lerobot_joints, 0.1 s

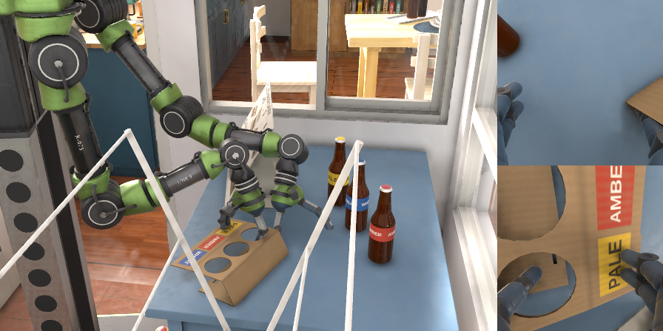R joints -14 0 110 -20 -92 -134, 451 -141 851, -20 14 -97, -78 57 24, 88, tips 0 -52 146, 12 52 146, -12 53 146. L joints -25 33 55 39 -91 24, 620 -146 837, 37 -49 -79, -92 -28 -27, 126, tips 0 73 145, 12 -71 146, -12 -71 146. Torso joints 637. Camera 458 -1431 1730, 1 89 -46, 100 -3 -3
{"right_j1.pos": -13.9, "right_j2.pos": -0.4, "right_j3.pos": 110.3, "right_j4.pos": -19.7, "right_j5.pos": -92.4, "right_j6.pos": -134.1, "right_grip.pos": 70, "right_thumb_x.pos": 0.0, "right_thumb_y.pos": -52.2, "right_thumb_z.pos": 145.8, "right_index_x.pos": 11.5, "right_index_y.pos": 52.3, "right_index_z.pos": 146.4, "right_middle_x.pos": -11.5, "right_middle_y.pos": 52.9, "right_middle_z.pos": 146.4, "left_j1.pos": -24.7, "left_j2.pos": 32.5, "left_j3.pos": 55.3, "left_j4.pos": 38.9, "left_j5.pos": -91.1, "left_j6.pos": 24.0, "left_grip.pos": 100, "left_thumb_x.pos": 0.0, "left_thumb_y.pos": 73.0, "left_thumb_z.pos": 145.4, "left_index_x.pos": 11.5, "left_index_y.pos": -71.3, "left_index_z.pos": 146.4, "left_middle_x.pos": -11.5, "left_middle_y.pos": -71.3, "left_middle_z.pos": 146.4, "t1.pos": 637.4}

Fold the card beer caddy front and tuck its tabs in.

{"right_j1.pos": -15.3, "right_j2.pos": -2.1, "right_j3.pos": 110.5, "right_j4.pos": -19.4, "right_j5.pos": -91.8, "right_j6.pos": -132.2, "right_grip.pos": 53, "right_thumb_x.pos": 0.0, "right_thumb_y.pos": -41.2, "right_thumb_z.pos": 139.8, "right_index_x.pos": 11.5, "right_index_y.pos": 39.3, "right_index_z.pos": 140.4, "right_middle_x.pos": -11.5, "right_middle_y.pos": 40.9, "right_middle_z.pos": 141.4, "left_j1.pos": -25.6, "left_j2.pos": 31.4, "left_j3.pos": 56.0, "left_j4.pos": 36.1, "left_j5.pos": -89.0, "left_j6.pos": 24.1, "left_grip.pos": 89, "left_thumb_x.pos": 0.0, "left_thumb_y.pos": 66.5, "left_thumb_z.pos": 147.8, "left_index_x.pos": 11.5, "left_index_y.pos": -71.2, "left_index_z.pos": 146.5, "left_middle_x.pos": -11.5, "left_middle_y.pos": -71.2, "left_middle_z.pos": 146.5, "t1.pos": 636.6}
